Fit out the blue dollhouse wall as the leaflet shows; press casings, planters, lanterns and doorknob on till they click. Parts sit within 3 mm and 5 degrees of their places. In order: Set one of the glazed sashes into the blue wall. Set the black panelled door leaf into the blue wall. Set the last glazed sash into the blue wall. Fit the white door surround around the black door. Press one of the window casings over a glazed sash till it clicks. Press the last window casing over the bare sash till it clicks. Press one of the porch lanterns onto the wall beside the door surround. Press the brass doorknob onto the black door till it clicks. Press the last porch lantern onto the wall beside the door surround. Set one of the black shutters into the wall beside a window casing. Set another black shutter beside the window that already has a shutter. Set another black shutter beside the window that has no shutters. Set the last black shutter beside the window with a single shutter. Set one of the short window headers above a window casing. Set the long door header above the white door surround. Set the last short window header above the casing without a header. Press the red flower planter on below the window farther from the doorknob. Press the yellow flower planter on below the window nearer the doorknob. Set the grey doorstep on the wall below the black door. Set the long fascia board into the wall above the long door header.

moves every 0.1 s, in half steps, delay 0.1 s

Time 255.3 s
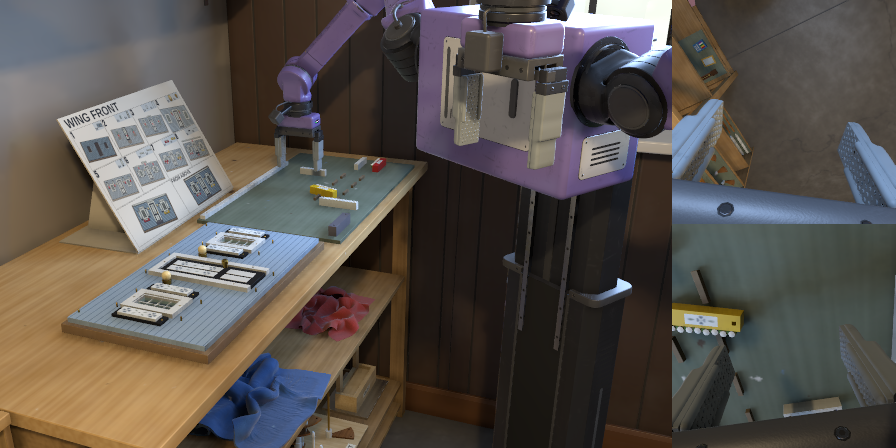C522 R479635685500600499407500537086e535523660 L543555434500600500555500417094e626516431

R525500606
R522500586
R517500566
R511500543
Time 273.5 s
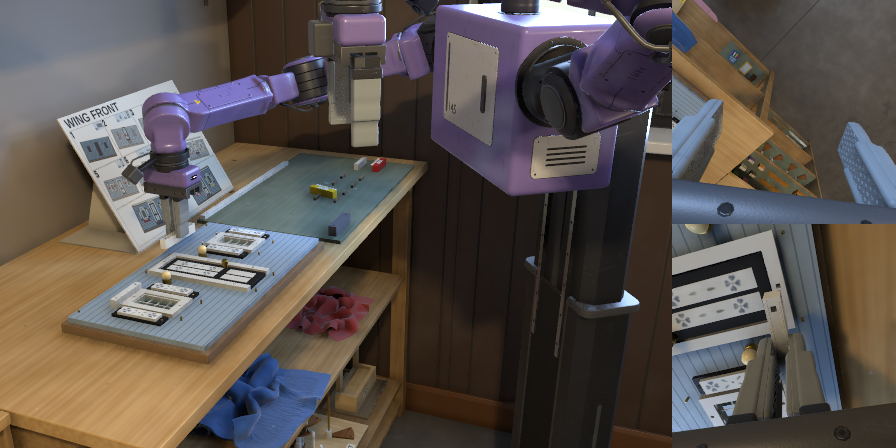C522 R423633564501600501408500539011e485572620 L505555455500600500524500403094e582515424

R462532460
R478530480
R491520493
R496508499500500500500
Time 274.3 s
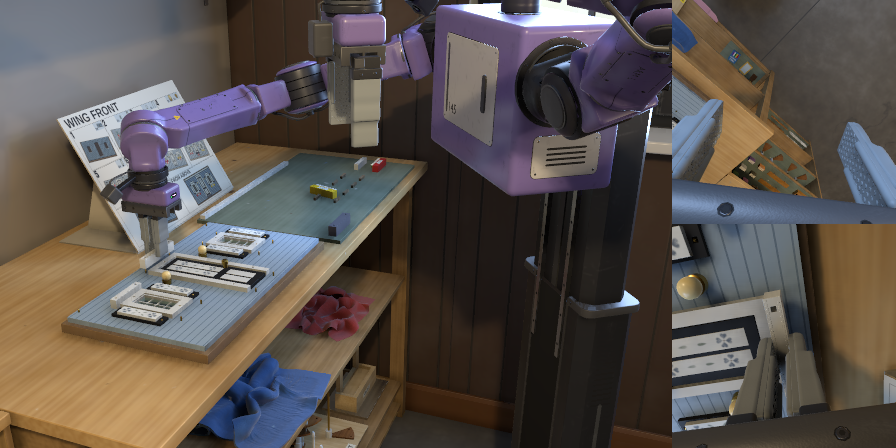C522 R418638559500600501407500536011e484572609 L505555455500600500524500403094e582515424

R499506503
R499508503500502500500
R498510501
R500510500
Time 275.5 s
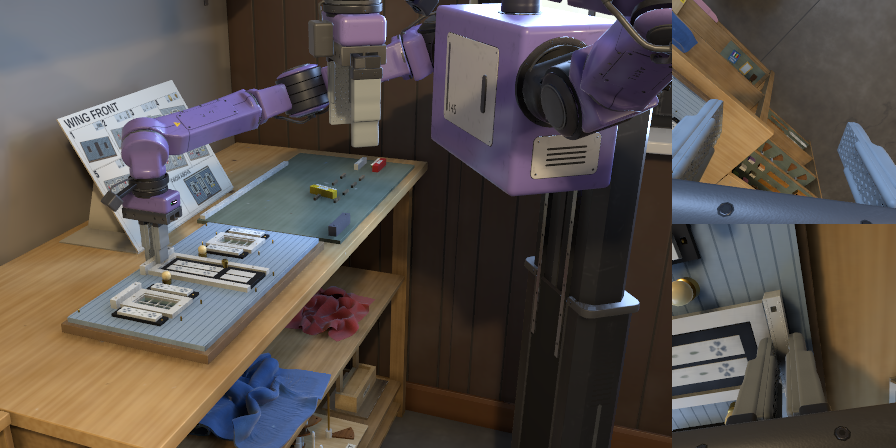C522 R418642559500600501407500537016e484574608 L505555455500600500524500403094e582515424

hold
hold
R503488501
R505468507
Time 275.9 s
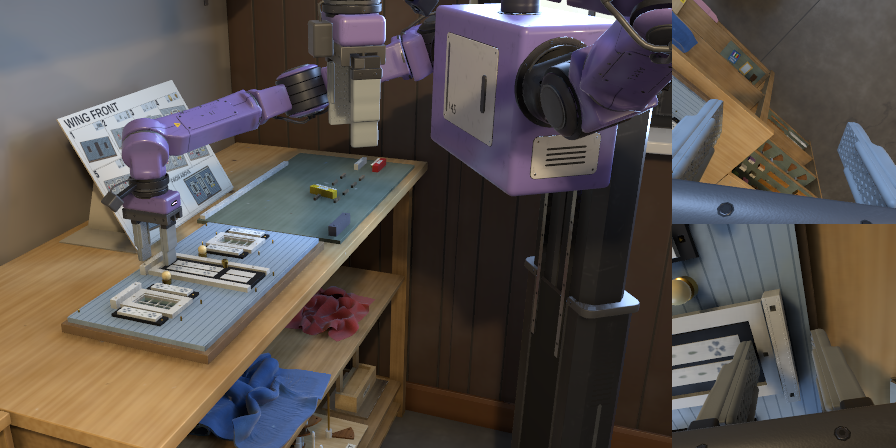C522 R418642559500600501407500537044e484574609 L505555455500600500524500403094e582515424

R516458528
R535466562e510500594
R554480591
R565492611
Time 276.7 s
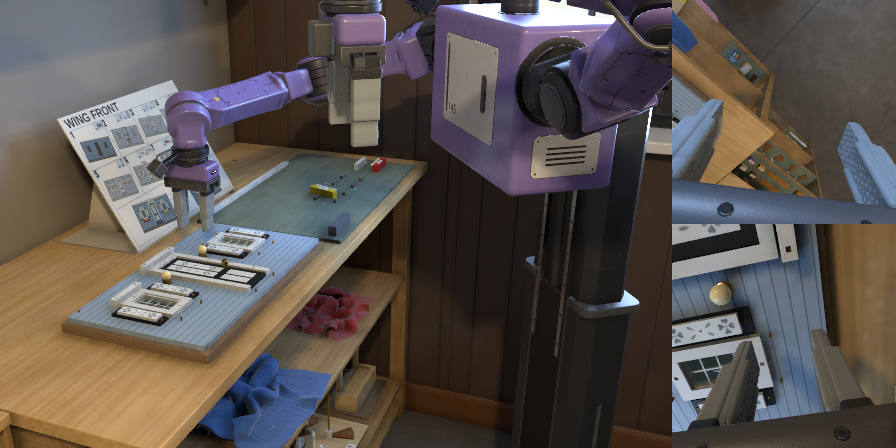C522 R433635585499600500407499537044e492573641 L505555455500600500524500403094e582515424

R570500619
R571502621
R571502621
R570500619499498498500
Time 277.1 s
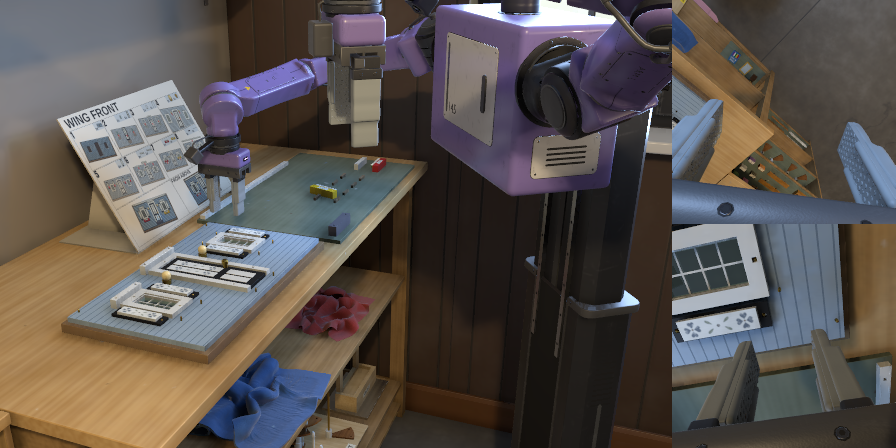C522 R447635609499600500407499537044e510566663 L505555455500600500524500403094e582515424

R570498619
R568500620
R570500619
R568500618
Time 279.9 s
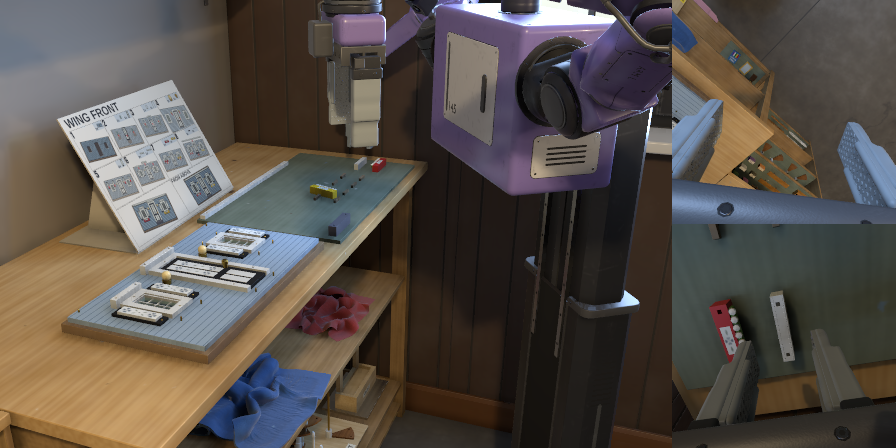C522 R516635725500600500407500536044e567534677 L505555455500600500524500403094e582515424

R500548500
R500548500
R500540500e481518507
R500530500e484510504
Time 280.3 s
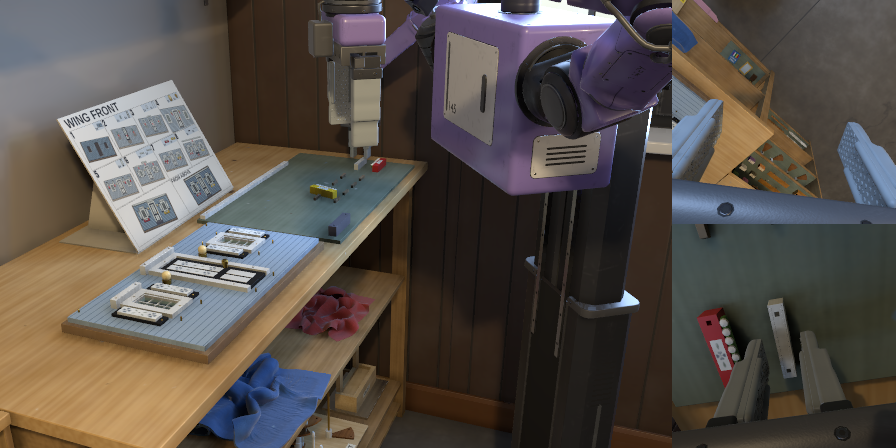C522 R516643725500600500407500536028e565537678 L505555455500600500524500403094e582515424

R500516500
hold
hold
hold
R502500499500500500472
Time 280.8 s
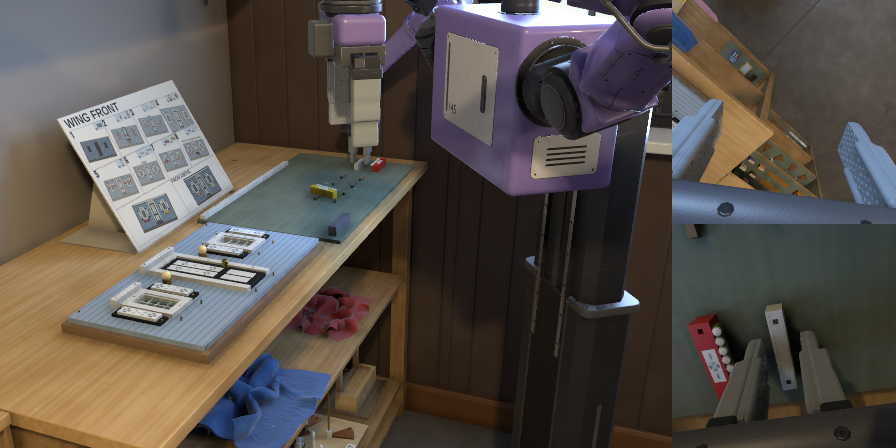C522 R516646725500600500407500536028e563539678 L505555455500600500524500403094e582515424

hold
hold
hold
R500488500
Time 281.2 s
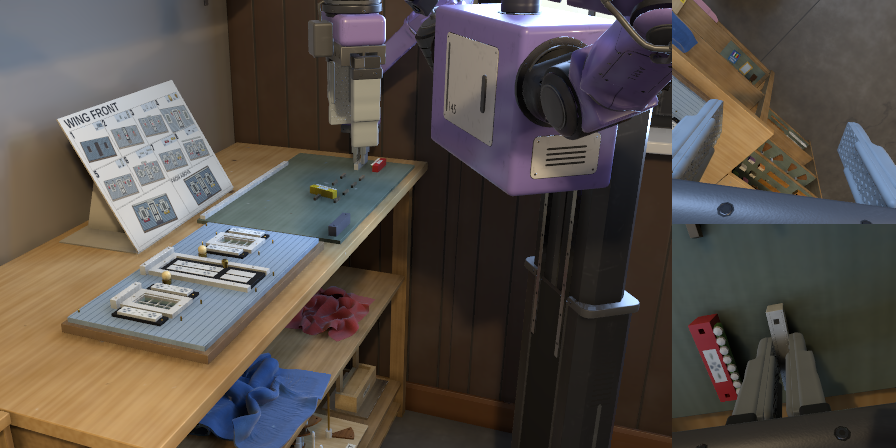C522 R516646725500600500407500536011e563539678 L505555455500600500524500403094e582515424

R500466500
R493444486
R480432462
R461440433
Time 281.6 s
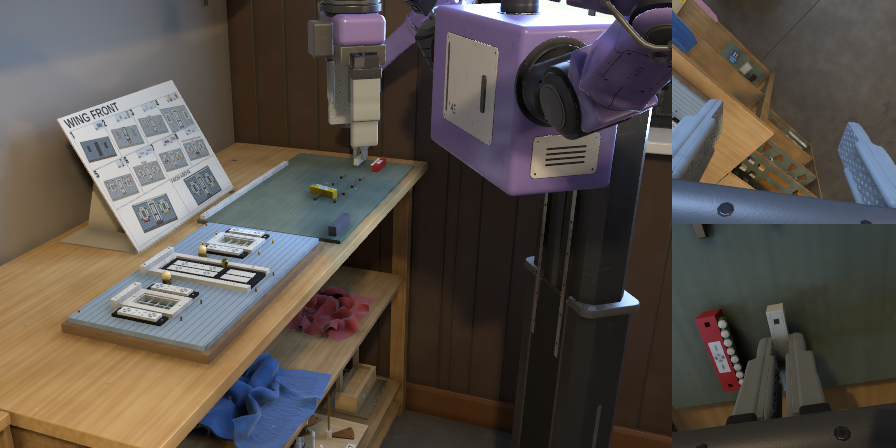C522 R516641724500600500407500536011e565536678 L505555455500600500524500403094e582515424

R448458408e504460488
R438480393
R435494385
R433500384
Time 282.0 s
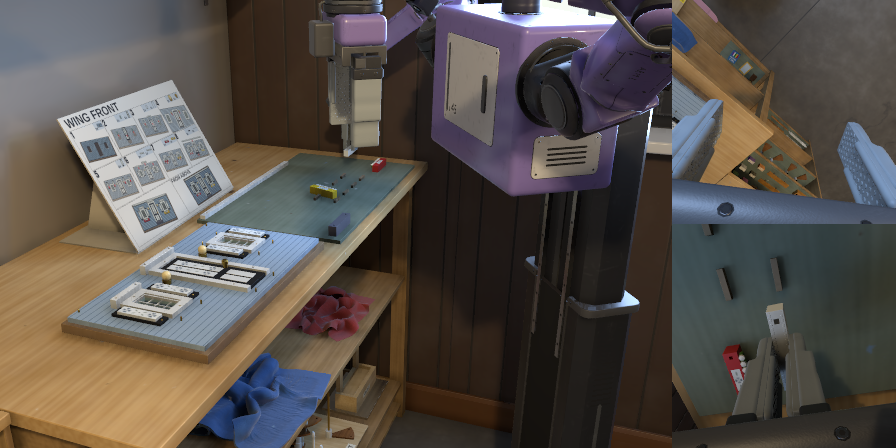C522 R508633710500600501407500536011e567529675 L506555455500600500524500403094e582515424

R434500381
R435500383e466502506
R435500383e458506507
R433500384
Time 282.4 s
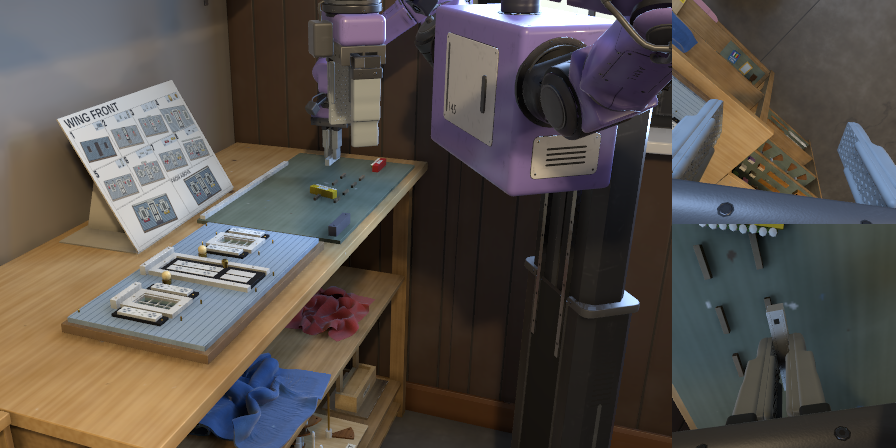C522 R495633687500600500407500536011e561529676 L505555455500600500524500403094e582515424

R433500384
R435500383
R435500383
R435500383
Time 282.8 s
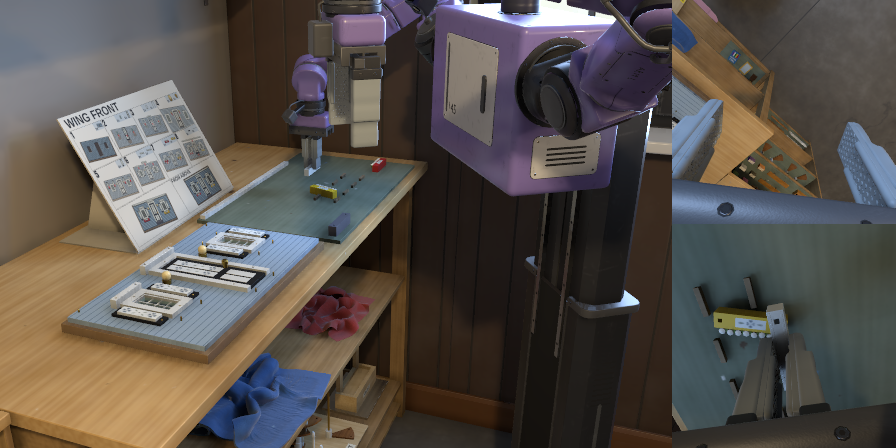C522 R484633669500600500407500536011e554532678 L505555455500600500524500403094e582515424

R435498383
R433500384
R433500384
R433500384
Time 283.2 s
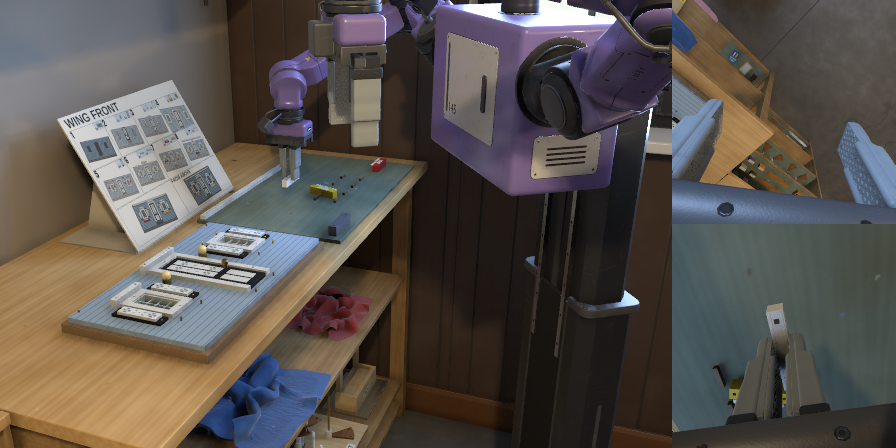C522 R471633646500600500407500536011e539545678 L505555455500600500524500403094e582515424

R435498383
R435498383
R435500383
R435500383e412576444
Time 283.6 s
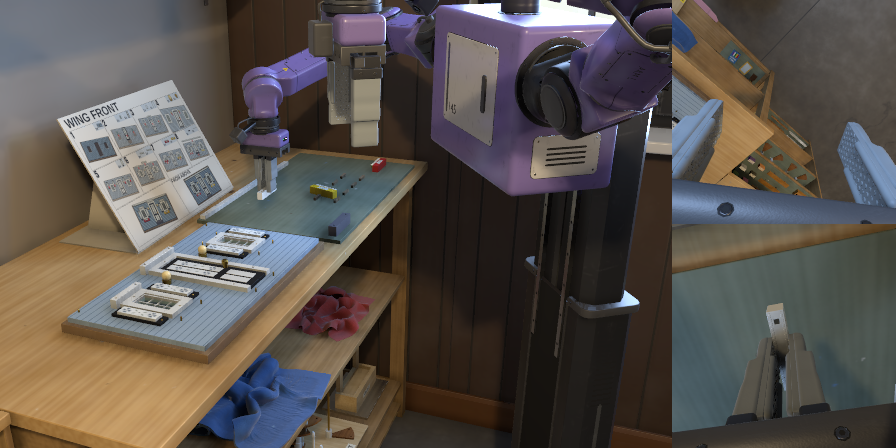C522 R459633626500600500407500536011e523559673 L505555455500600500524500403094e582515424

R435500383
R435502385
R436502387
R441506396
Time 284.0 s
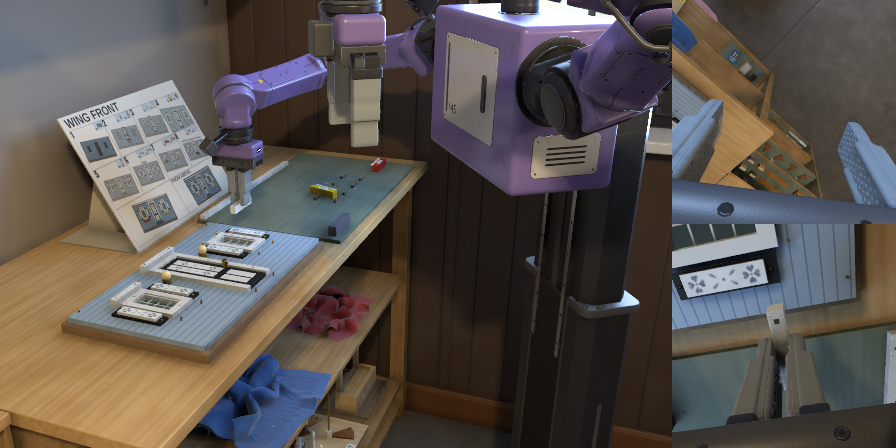C522 R449633608500600500407500536011e511568664 L505555455500600500524500403094e582515424

R448514408501500502500
R460522429
R473532454
R486530478
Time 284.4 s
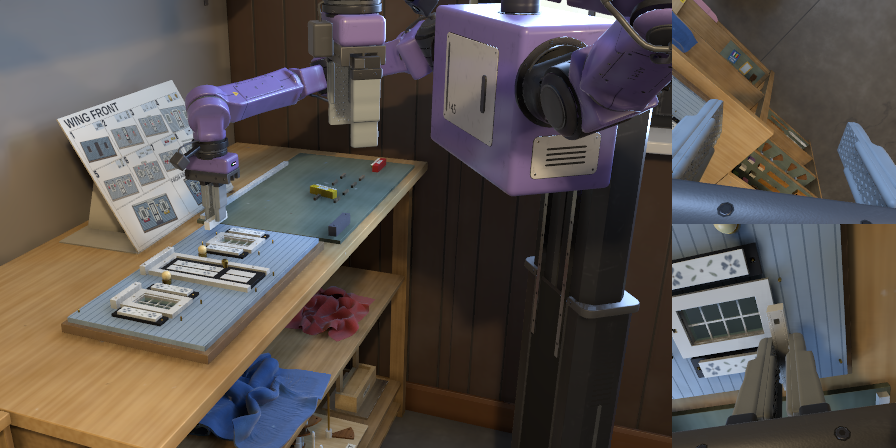C522 R439635591500600500407500536011e499573650 L505555455500600500524500403094e582515424

R495520491
hold
hold
hold
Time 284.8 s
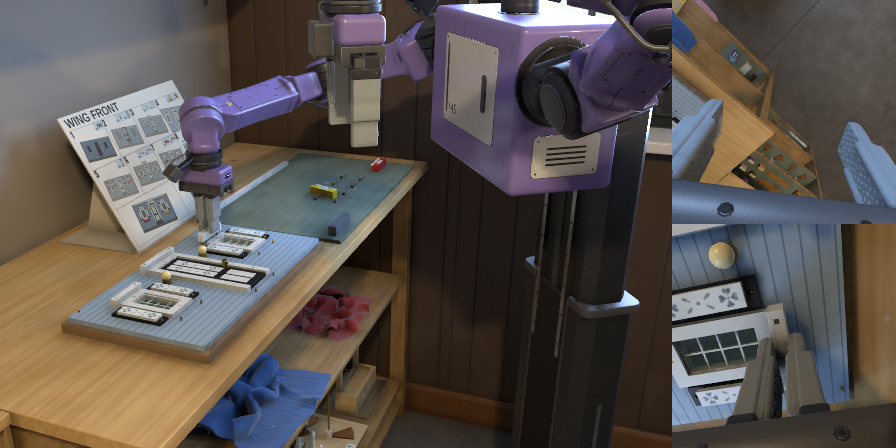C522 R437639588500600500407500536011e497575646 L505555455500600500524500403094e582515424

hold
R499502503
R497504503
R497506503
R498506501
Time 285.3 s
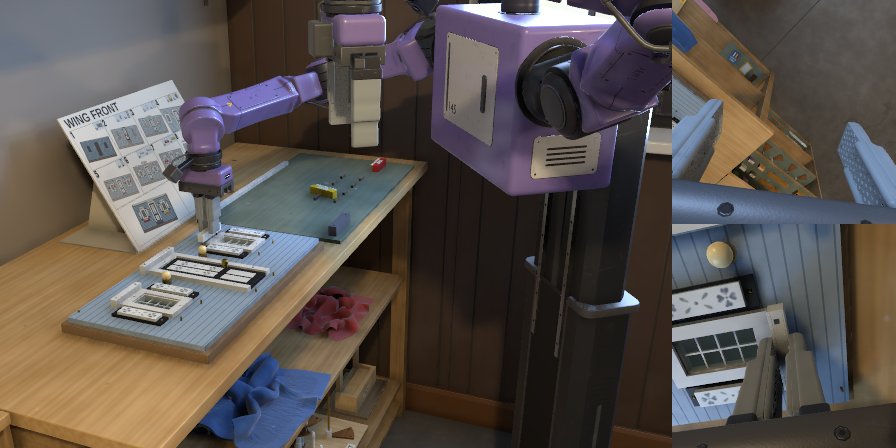C522 R437639588500600500407500536011e497575646 L505555455500600500524500403094e582515424

R500508500
R500510500
R500510500
R500508500
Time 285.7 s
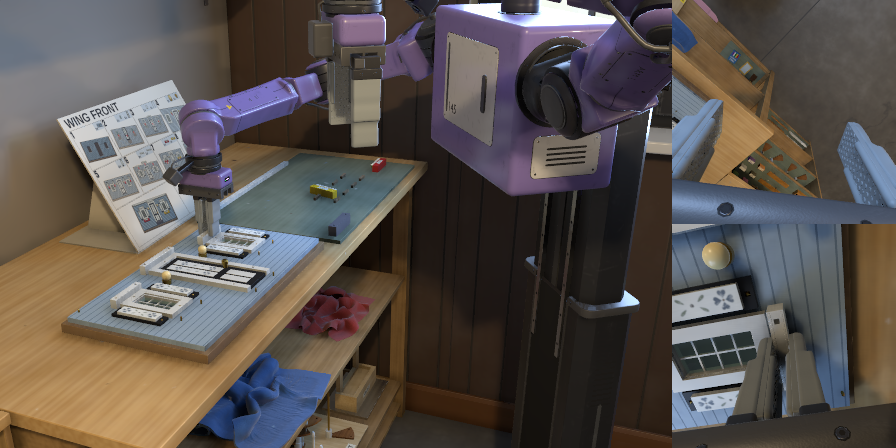C522 R437641588500600500407500536011e497576646 L505555455500600500524500403094e582515424

Re504510499
hold
hold
R500500500
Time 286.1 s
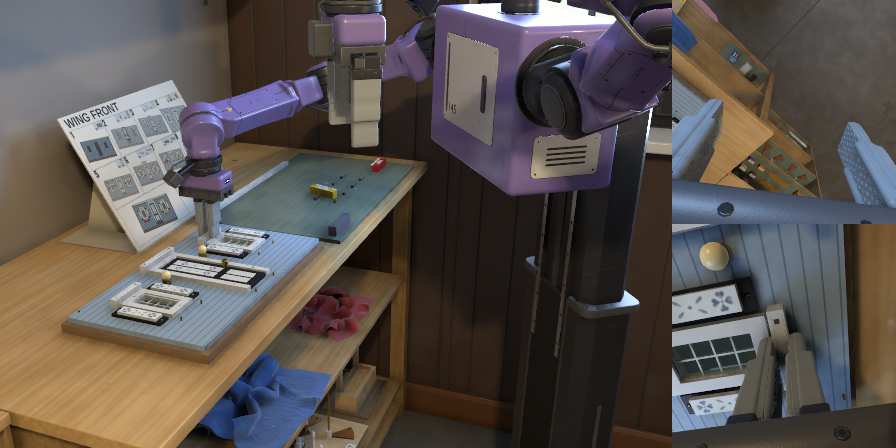C522 R437641588500600500407500536011e497577646 L505555455500600500524500403094e582515424

hold
R500500500500500500540
R500500500500500500540
R500500500500500500540
R500500500500500500540
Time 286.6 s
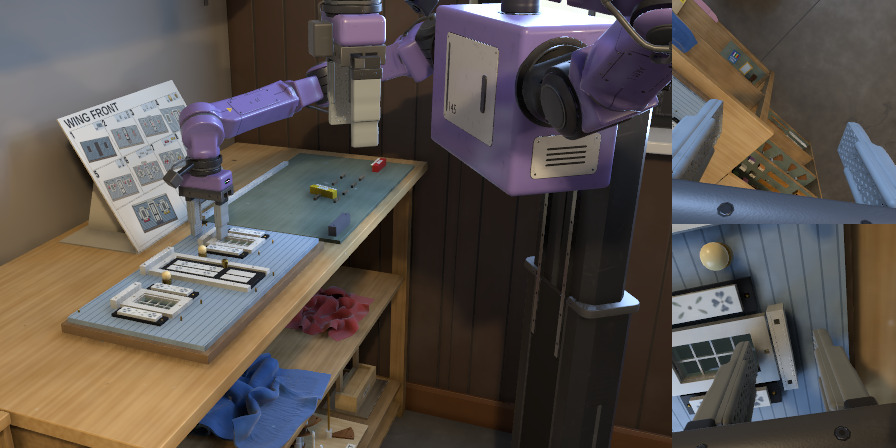C522 R437642588500600500407500536051e497577646 L505555455500600500524500403094e582515424

R500500500500500500533
hold
R501496502
R502480506
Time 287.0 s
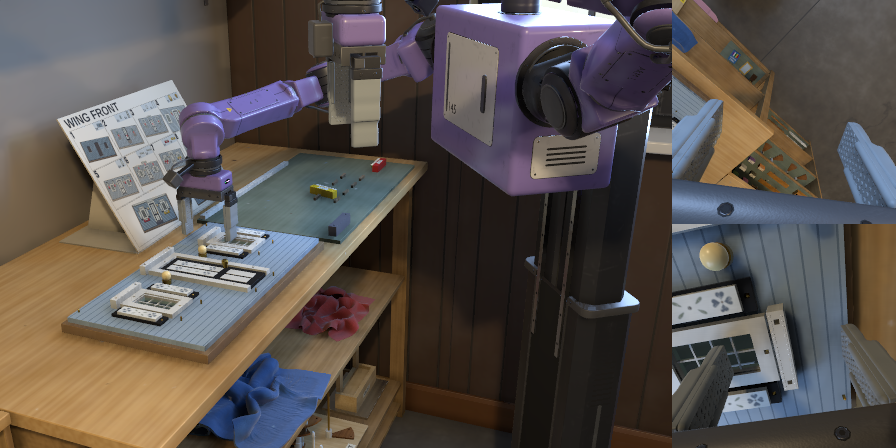C522 R437642588500600500407500536088e497577646 L505555455500600500524500403094e582515424

R509464514
R526462537500504500500
R547472566499508498500
R563486592499516498500
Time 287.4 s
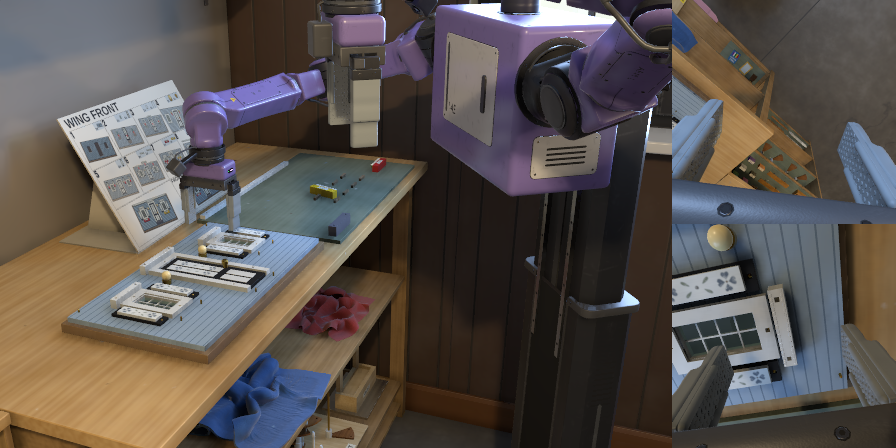C522 R441636594500600500408500538088e501574652 L505555455500600500524500403094e582515424

R571494604500524500500
R574500607500534500500
R577502608499538498500
R575502609499542498500
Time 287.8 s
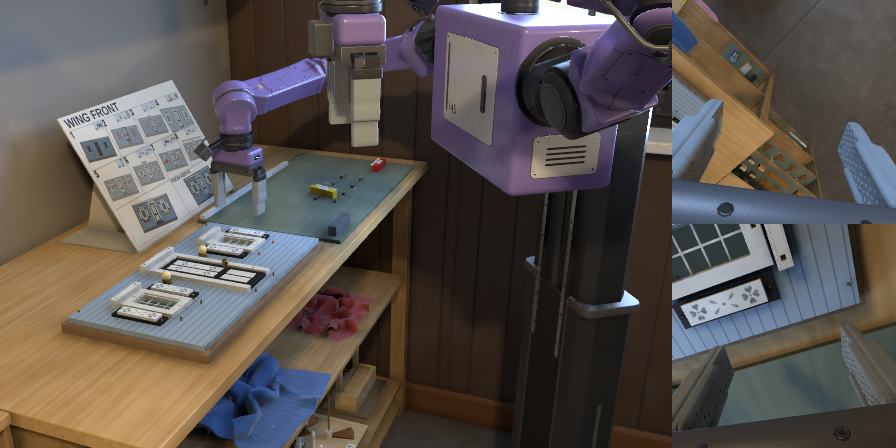C522 R453635612499600500416499554088e515566667 L505555455500600500524500403094e582515424

R575500609499542498500
R574500607499542498500
R574500607499542498500
R574502607501542497500
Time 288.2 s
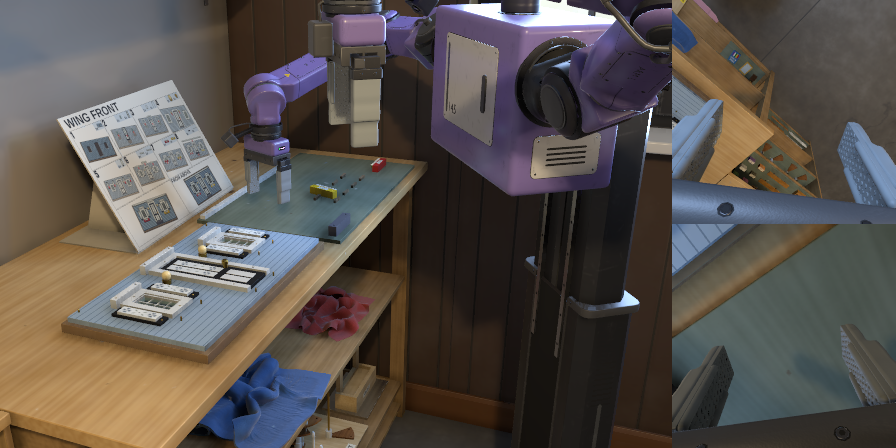C522 R466635631499600499432500573088e531552677 L505555455500600500524500403094e582515424

R575502609502542499500e581406513
R574502607500542500500
R574500607500542500500
R574500607499544498500
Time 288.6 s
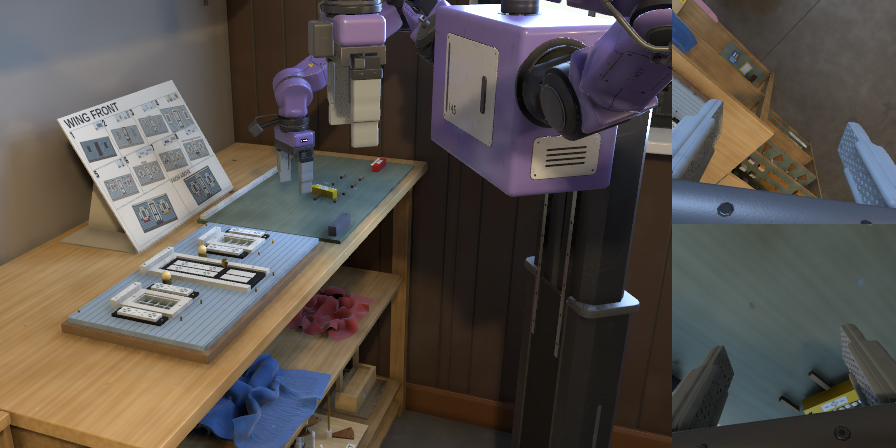C522 R478636648499600500450500587088e542539678 L505555455500600500524500403094e582516424

R573500610499544498500
R573502610500542500500e561450487
R573500608500542500500
R574500607502542499500
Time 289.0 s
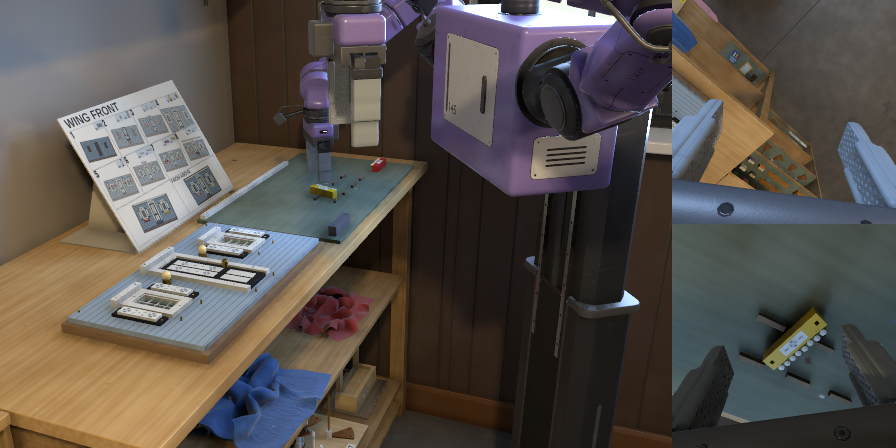C522 R493636669499600500478500598088e557527676 L505555455500600500524500403094e582515424

R574500607500542500500
R574502607500542500500
R574502607500542500500e540488488
R574502607501542497500e533492490
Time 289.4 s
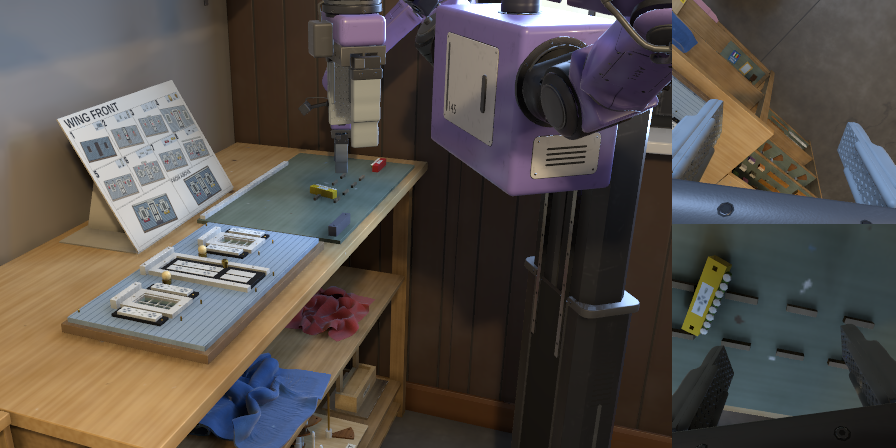C522 R504636685499600500501500600088e565524674 L505555455500600500524500403094e582515424

R573500608502542499500e530500494
R572500606500538500500e528506496
R571500602500536500500
R565500592500526500500
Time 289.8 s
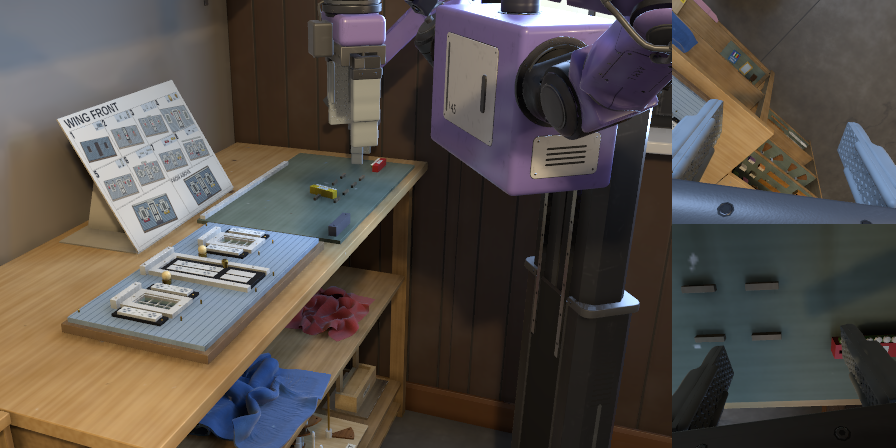C522 R517636704499600500525501597088e570524673 L505555455500600500524500403094e582515424

R554500579502518499500
R541500562502510499500
R529500547
R518500526
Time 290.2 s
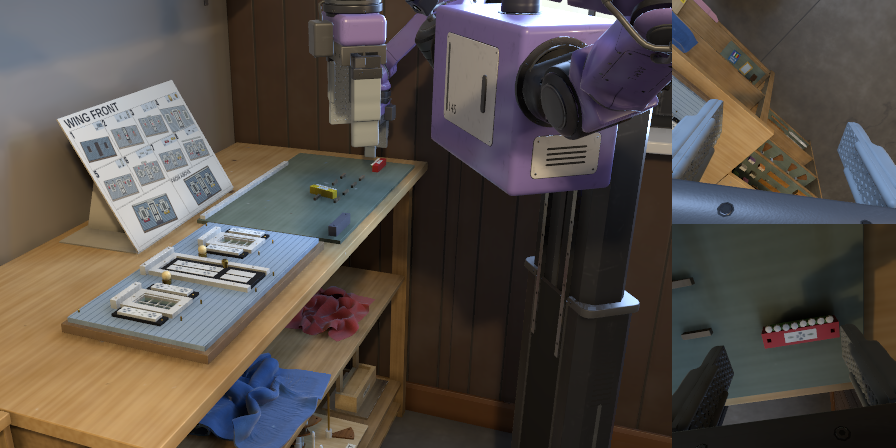C522 R527636719499600500536500593088e574528673 L505555455500600500524500403094e582515424

hold
hold
hold
R502518499499500498500
R502536499
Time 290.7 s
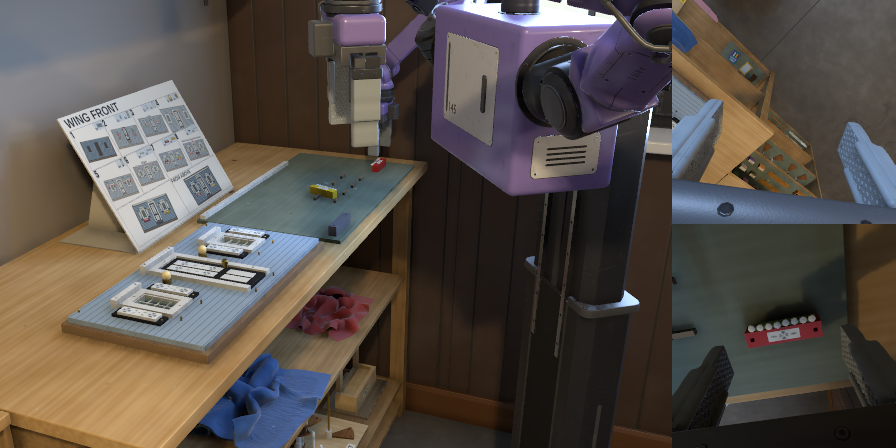C522 R528636720499600500536500593088e574528673 L505555455500600500524500403094e582515424

R502550499
R498548501
R498540501e482516509
R499530498
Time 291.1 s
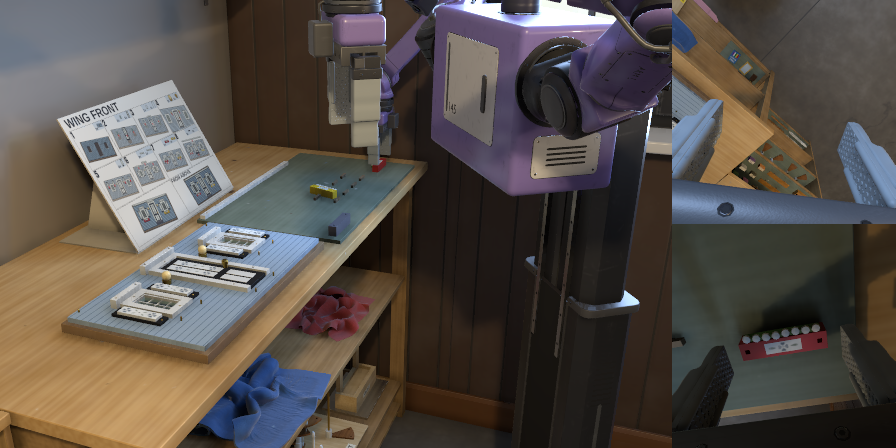C522 R529643720500600500536500593088e572532675 L505555455500600500524500403094e582515424

R502518499
hold
hold
hold
